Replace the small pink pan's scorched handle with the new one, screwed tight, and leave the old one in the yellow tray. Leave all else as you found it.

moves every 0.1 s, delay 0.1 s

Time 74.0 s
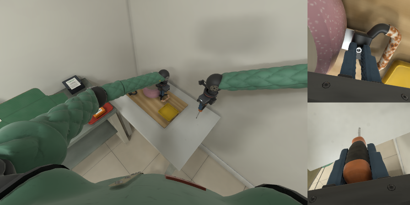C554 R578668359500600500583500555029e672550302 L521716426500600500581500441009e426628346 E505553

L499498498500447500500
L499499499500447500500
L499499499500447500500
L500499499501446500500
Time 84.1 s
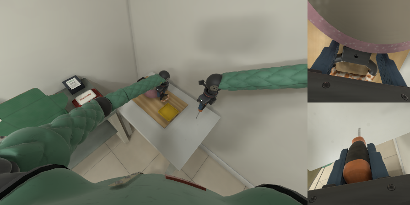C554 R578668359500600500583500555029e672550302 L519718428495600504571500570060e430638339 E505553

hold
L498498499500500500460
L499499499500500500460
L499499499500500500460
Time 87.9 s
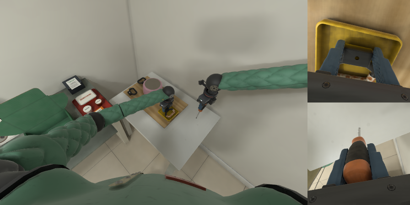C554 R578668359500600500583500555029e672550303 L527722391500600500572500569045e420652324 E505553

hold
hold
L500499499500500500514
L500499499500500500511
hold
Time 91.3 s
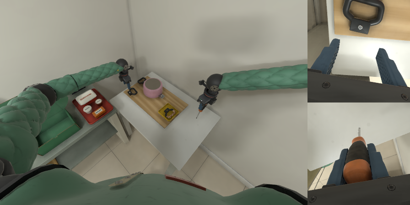C554 R579668359500600500583500555029e673550302 L447699436500600500560500420060e373611337 E505553

hold
hold
L500498499
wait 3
L500504499
L500510499
L500520498
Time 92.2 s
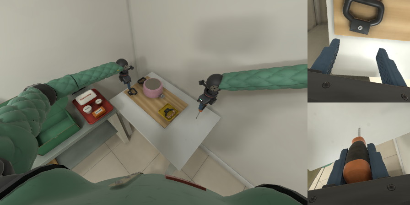C554 R579668359500600500583500555029e673550302 L447700437500600500560500420060e374612337 E505553

L499528498500500501500
L499533498499500501500
L499533499
L500529499
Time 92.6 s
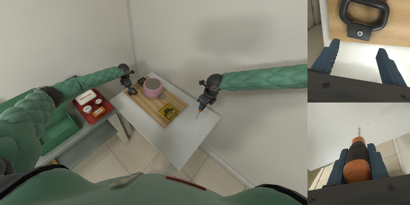C554 R579668359500600500583500555029e673550302 L447712436499600499560500420060e378616337 E505553

L499523499
L500514499
L499508499
hold
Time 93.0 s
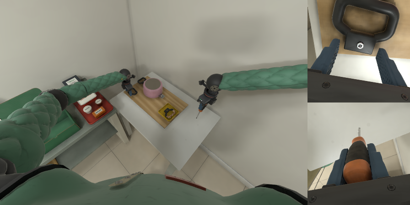C554 R579668359500600500583500555029e673550302 L447723436499600499560500420060e383621337 E505553

L499500499
L499498499500500500460
L499498499500500500460
L499498499500500500460
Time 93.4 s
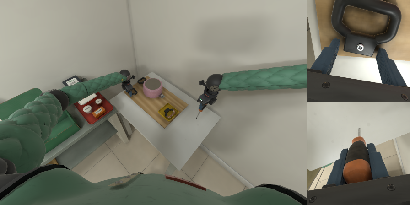C554 R579668359500600500583500555029e673550302 L447724436499600499560500420060e383621337 E505553

L499499499500500500460
L500499499500500500490
L500499499500500500490
L499499499500500500490
L499499499
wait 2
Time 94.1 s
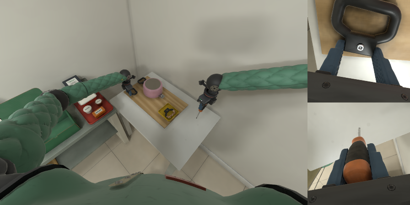C554 R579668359500600500583500555029e673550302 L447724436499600499559500420045e383621337 E505553

hold
L499492499
L499482499
L500468499
L500458498
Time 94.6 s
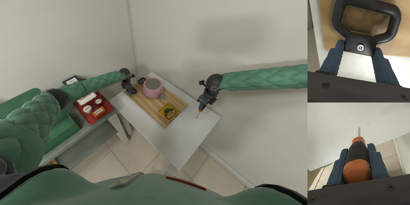C554 R579668359500600500583500555029e673550302 L447720436499600499560500420045e382620337 E505553

L504452499500502500500
L509455498500506500500e500489507
L524466497500514500500
L538481495500521500500
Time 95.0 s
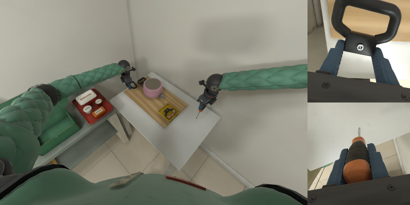C554 R579668359500600500583500555029e673550302 L449702436499600500556500417045e376613337 E505553

L552490494500528500500
L558496493499532499500
L560498493499534499500
L560497493500534499500
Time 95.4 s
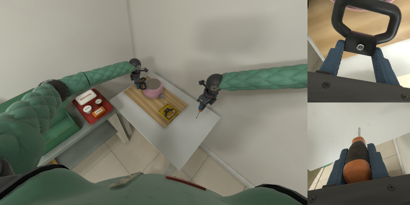C554 R579668359500600500583500555029e673550302 L473697433499600499513499401045e385612343 E505553

L560498492501534499500
L561498492501535499500
L559499492500534500500
L559499492500533500500
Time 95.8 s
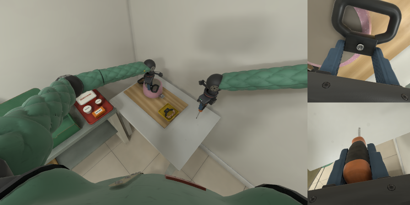C554 R578668359500600500583500555029e673550302 L498697430500600500462500407045e400611351 E505553

L549502494500528499500
L538507495500522499500
L520509497501512500500
L507507498501505500500
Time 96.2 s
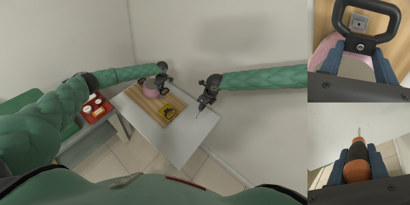C554 R578668359500600500583500555029e672550302 L518700428500600500430500428045e417611355 E505553

L500504498500502499500
L499500499
hold
hold
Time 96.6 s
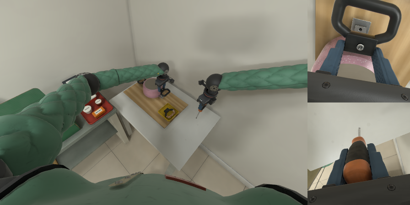C554 R578668359500600500583500555029e672550302 L519702428500600500428500430045e420612355 E505553

hold
L499503498
L499509498
L499517498
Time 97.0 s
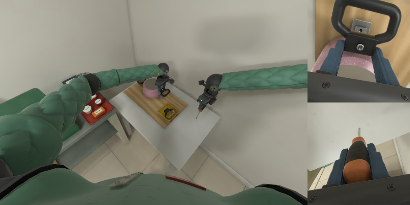C554 R578668359500600500583500555029e672550302 L519703428500600500429500430045e420612355 E505553

L499522499
L500521499
L500518499
L499511498
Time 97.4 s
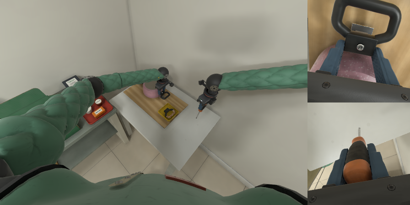C554 R578668359500600500583500555029e672550302 L519712428500600500429500430045e423616354 E505553

L498505498
L499500499
hold
hold
hold
